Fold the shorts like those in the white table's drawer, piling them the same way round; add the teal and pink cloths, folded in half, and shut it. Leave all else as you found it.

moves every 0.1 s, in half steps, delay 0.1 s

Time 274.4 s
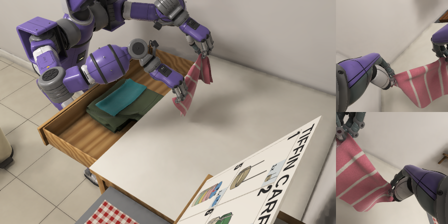C543 R502684466524597504579483441000t517546621i521560625m503559624r487555622e402660455 L525661497526596508421517560000t516457622i521443625m505445625r487449622e497658573

hold
L501500502
hold
hold
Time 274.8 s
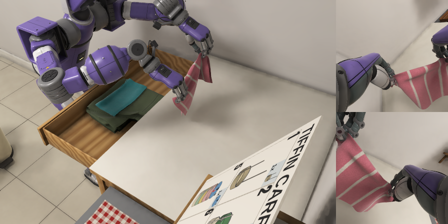C543 R503684466525597505579483441000t517546621i521560625m503559624r487555622e401660454 L525661497527596508422517560000t516457622i521443625m505445625r487449622e496657572

hold
hold
hold
hold
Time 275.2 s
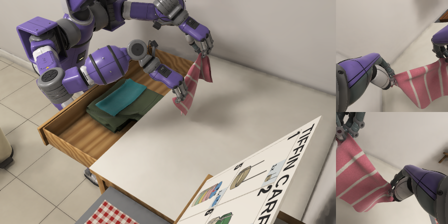C543 R503684466525597505579483441000t517546621i521560625m503559624r487555622e401660454 L525661497527596508422517560000t516457622i521443625m505445625r487449622e496657572

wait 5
R500500500497500502500 L503510505498500501500
R500500500495500503500 L507522510495500503500
R500500500493500505500 L509528513493500505500
R500500500493500505500 L508526511493500505500
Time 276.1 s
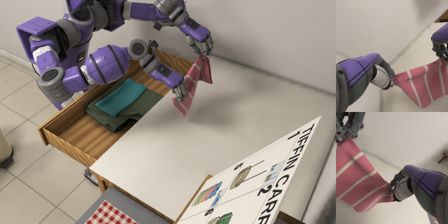C543 R502684466524597503579483441000t517546621i521560625m503559624r487555622e402660455 L525663498526596507421517559000t516457622i521443625m505445625r487449622e497659574

R500500500493500505500 L507526510493500505500
R500500500493500505500 L506526508493500505500
R500500500493500505500 L506528508493500505500
R499500498493500505500 L505526507493500505500
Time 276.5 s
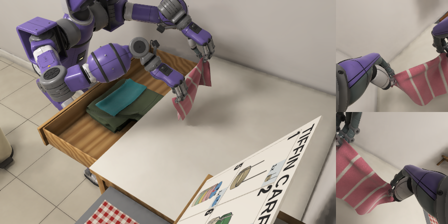C543 R502684466521598499580483442000t517546621i521560625m503559624r487555622e403659455 L527668500523597503421517559000t516457622i521443625m505445625r487449622e499665578

R499500498493500505500 L503528505492500506500
R499500498495500503500 L502526503492500506500
R500500500495500503500 L503526505493500505500
R500500500495500503500 L502526503496500505500
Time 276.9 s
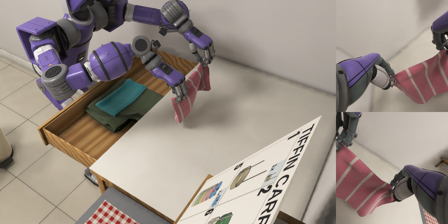C543 R502684465518598495580483443000t517546621i521560625m503559624r487555622e404658456 L527674501519598497420518558000t516457622i521443625m505445625r487449622e500670581

L501516502
L500506500498500501500
hold
hold
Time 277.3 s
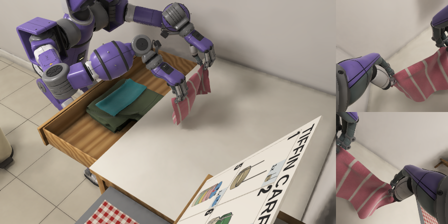C543 R502684465516598493580483443000t517546621i521560625m503559624r487555622e405658456 L528678501517598495420517557000t516457622i521443625m505445625r487449622e500673583

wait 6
B497500500
B489499500
B477497500
B464494500
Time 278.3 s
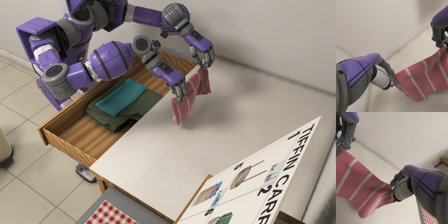C543 R501685465516598493581483443000t517546621i521560625m503559624r487555622e403658457 L527678502517598495420517557000t516457622i521443625m505445625r487449622e498673584

B453493500
R496496501 B444492500
B438491500
B433490500
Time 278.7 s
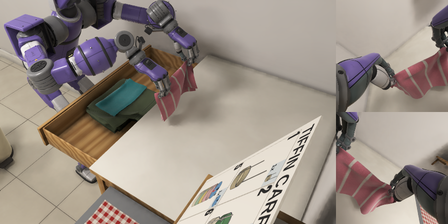C543 R487684472516598493581483443000t517546621i521560625m503559624r487555622e387658465 L513678508517598495420517557000t516457622i521443625m505445625r487449622e482673592

B432490500
B436491500
B442492500
B449493500
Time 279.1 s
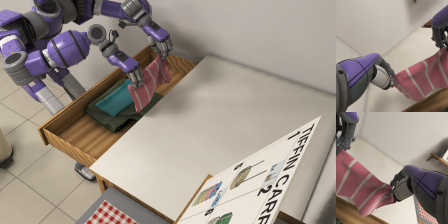C543 R459684486516598493580482443000t517546621i521560625m503559624r487555622e362658478 L485677523518598494420518557000t516457622i521443625m505445625r487449622e458673604

B458494500
B470496500
B483498500
hold
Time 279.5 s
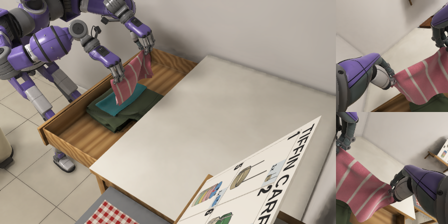C543 R443684495516598492580482443000t517546621i521560625m503559624r487555622e346658486 L468677531518598494420518557000t516457622i521443625m505445625r487449622e441673613

hold
hold
hold
hold
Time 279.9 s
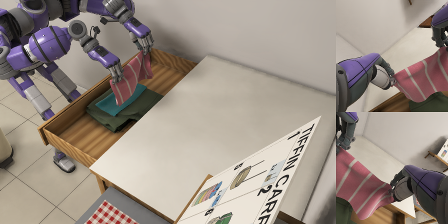C543 R443684495516598493581483443000t517546621i521560625m503559624r487555622e345658487 L468678531517598495420517557000t516457622i521443625m505445625r487449622e440673613

hold
hold
hold
hold
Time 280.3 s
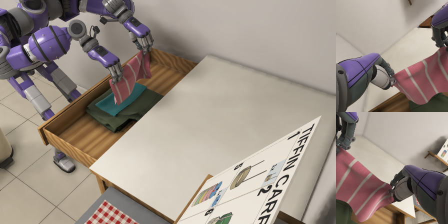C543 R442684495516598493581483443000t517546621i521560625m503559624r487555622e345658487 L468678531517598495420517557000t516457622i521443625m505445625r487449622e440673613

hold
hold
hold
hold
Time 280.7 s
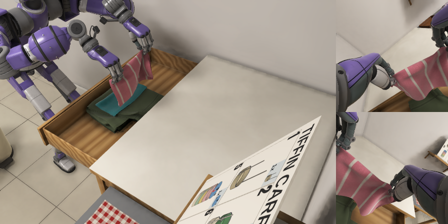C543 R442684495516598493581483443000t517546621i521560625m503559624r487555622e345658487 L468678532517598495420517557000t516457622i521443625m505445625r487449622e440673613

hold
hold
hold
hold
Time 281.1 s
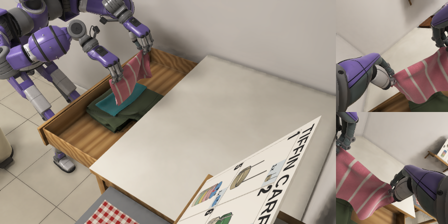C543 R442684495516598493581483443000t517546621i521560625m503559624r487555622e345658487 L468678532517598495420517557000t516457622i521443625m505445625r487449622e440673613

hold
hold
hold
hold
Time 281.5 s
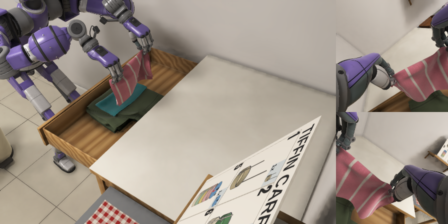C543 R442684495516598493581483443000t517546621i521560625m503559624r487555622e345658487 L468678532517598495420517557000t516457622i521443625m505445625r487449622e440673613

hold
hold
hold
hold
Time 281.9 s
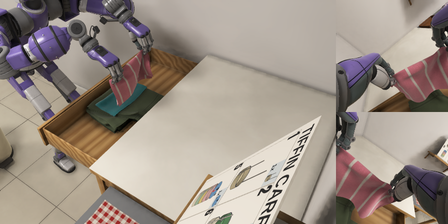C543 R442684495516598493581483443000t517546621i521560625m503559624r487555622e345658487 L468678532517598495420517557000t516457622i521443625m505445625r487449622e440673613

hold
hold
hold
hold
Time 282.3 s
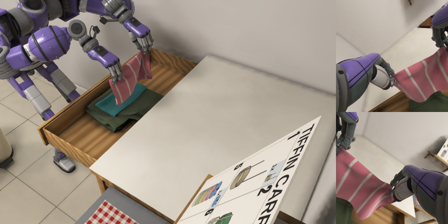C543 R442684495516598493581483443000t517546621i521560625m503559624r487555622e345658487 L468678532517598495420517557000t516457622i521443625m505445625r487449622e440673613

hold
hold
hold
hold
